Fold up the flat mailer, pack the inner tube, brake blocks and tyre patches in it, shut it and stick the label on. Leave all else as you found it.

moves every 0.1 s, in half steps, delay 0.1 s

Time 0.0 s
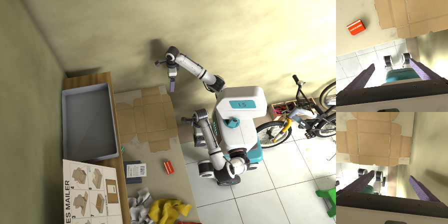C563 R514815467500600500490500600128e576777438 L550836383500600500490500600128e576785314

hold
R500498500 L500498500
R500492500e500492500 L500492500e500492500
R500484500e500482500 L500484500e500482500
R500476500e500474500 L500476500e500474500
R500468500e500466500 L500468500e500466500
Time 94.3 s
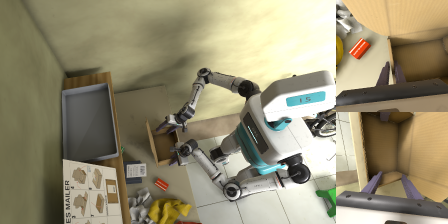C563 R500853397444582491418443495071e567803472 L513863348461592492478500598017e589806298

hold
hold
hold
hold
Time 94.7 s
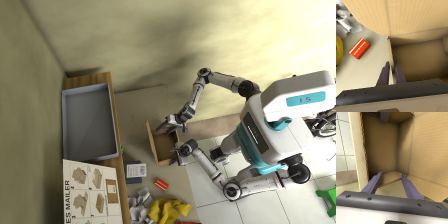C563 R500854397443582491418442494071e568804472 L513863348461592492478500598017e589806298

hold
hold
hold
L502498490499506499540
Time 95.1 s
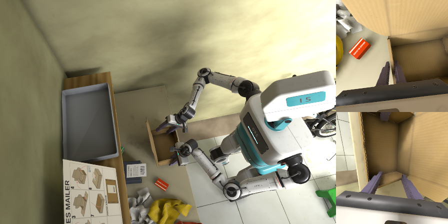C563 R500854397443582491419442494071e568804472 L513863348461592492478500598017e589806298

L503490486494512500540
L510480478487520501540
L513470472483528502540
L506470473477540502540e495472464
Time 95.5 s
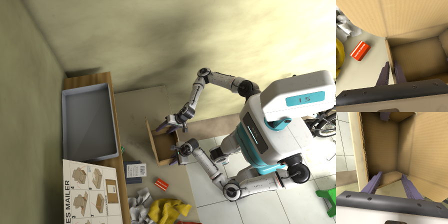C563 R500854396443582490418442494071e568804472 L514860347459591490488506599032e588804294

R504554513 L497470494473550503525
L493472501469554501500
L488476505467556500500
L491480505468556497500
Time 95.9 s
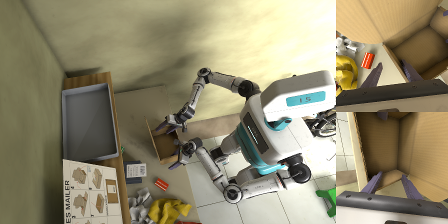C563 R499854397443582491418442495071e568803472 L513853346454588487522526594071e586797293

L494484505469556493500
L494488505469556490500
L494492503469556490500
L497496500469556490500
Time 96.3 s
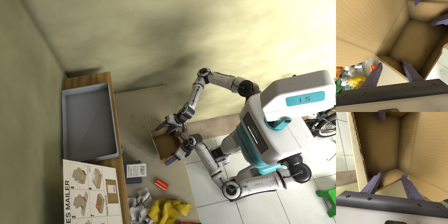C563 R499854397443582491418442495071e567804471 L512850350452586485556543571071e583791296

L502498509471560492500e492472497
L508494520478562493500
L509494527487562495500
L511498527494560497500
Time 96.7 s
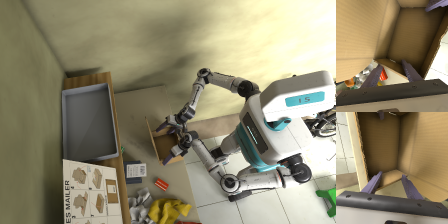C563 R500854396443582490418443500071e568804472 L510850347457586474568550554071e581786303

L513502529
hold
L513502529
R499550517 L511502527499554499500
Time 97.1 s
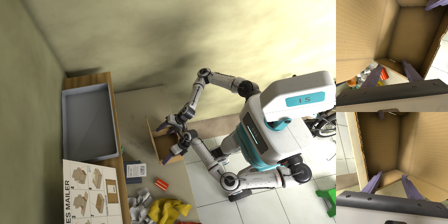C563 R500854396443582490418443500071e568804472 L510850347457586474568550554071e581787303

R502538511 L506504513501528501500
R506526503 L503506500506502503500
R507524496509494483500 L498508491514494509500
R507524493506492486500 L496510487519492512500
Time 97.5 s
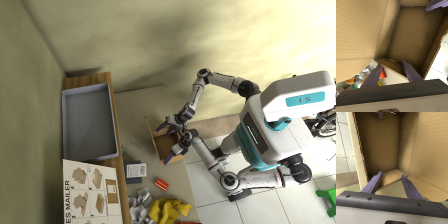C563 R500854396445583492417444497071e566804470 L511851347458586473562550561070e582789302

R506524489505492487500 L502512490521488514500
R505522490503492489500 L505512490521484514500
R505522490502494490500 L506512492519482512500
R505522490500496492500 L505512493518482511500
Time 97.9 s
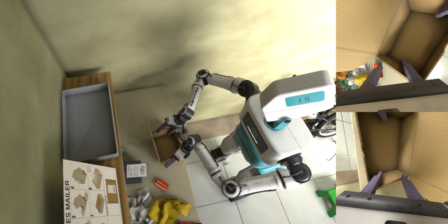C563 R501853394447584491416446492070e565804469 L512853344451585480548545575070e584794293

R503522492500496492500 L503510494514486506500e508510482
R502522493 L500508497510490505500e503502489
L500504500e502502496
hold
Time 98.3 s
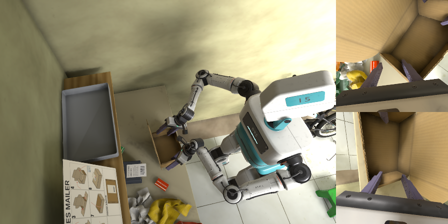C563 R501853393447584491416446490070e565804468 L513855343448584483538540583070e586795290

hold
hold
L499498499494504505515
L497494500488508511500
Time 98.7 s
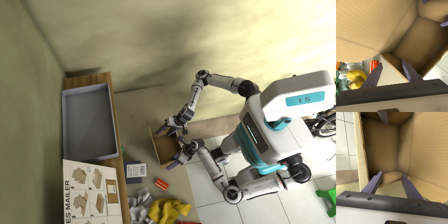C563 R501853393447584491416446490070e565804468 L513855343447583483538541583070e586795290

L497490500479516516500
L497488503471524518500
L495492507468530510500
L495496513466534498500
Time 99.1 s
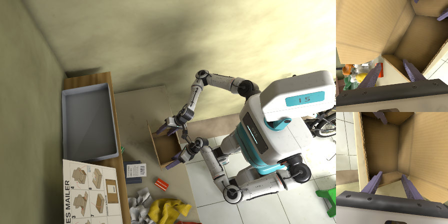C563 R501853393447584491416446490070e565804468 L512852344435573478543559569085e585794291

L492500512465536488500
L494506508467534484500
L497508506477526486500
L497508503483518491500
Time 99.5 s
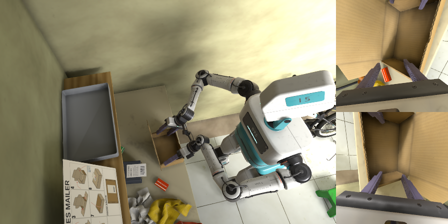C563 R501853393447584491416446490070e565804468 L511852347434572477561568540085e583789294

L499506501492510494500
L497504500497502497500
L499504499
hold
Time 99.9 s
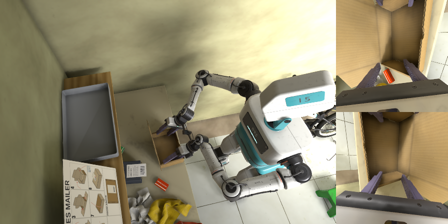C563 R501853393447584491416446490070e565804468 L511852347435573477565568532085e583788294

L499504499500500497500
R501522501500498492500 L501506499503500489500e497490500
R500522506 L504508496505498482500
R498522507 L507508493505498476500
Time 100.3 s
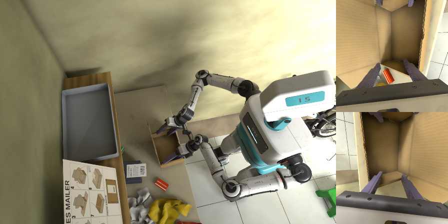C563 R501853393447584490416446489070e565804469 L511852347439576479568565534085e582787294

R500522508 L509510489505498476500
R498526510500502492500 L506516486502500482500
R499530511 L505524485
R498536513 L505530485498500491500
